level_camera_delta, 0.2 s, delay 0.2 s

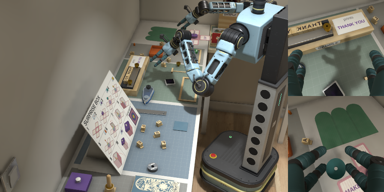R 256 1080 2397, -55 74 38, 57 0 82, 31, tips 19 -24 131, 19 23 131, -19 25 132, -19 -25 132. L 84 1056 1910, -55 77 33, 50 -1 86, 112, tips 19 66 131, 19 -66 131, -19 -66 131, -19 66 131. Base. Camera 1208, 0 57 82, 100 0 0

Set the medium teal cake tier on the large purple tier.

R594495549500521500501t500500500i500500500m500495498r500505499 L501500500 B500500500
